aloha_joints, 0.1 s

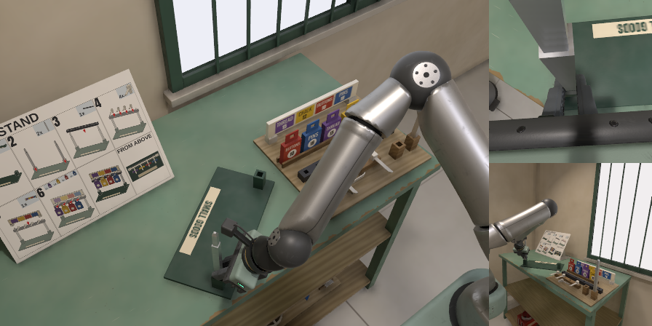R joints 10 57 67 126 59 -50 -81, 440 359 74, 50 36 -79, 59 -81 0, 13. Torso joints 488. Camera 25 591 980, 53 -37 -76, -58 -82 0
[0.166, 1.002, 1.173, 2.205, 1.028, -0.874, -1.411, 0.12, 0.488]

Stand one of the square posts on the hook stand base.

[0.166, 1.002, 1.173, 2.205, 1.028, -0.874, -1.411, 0.28, 0.488]
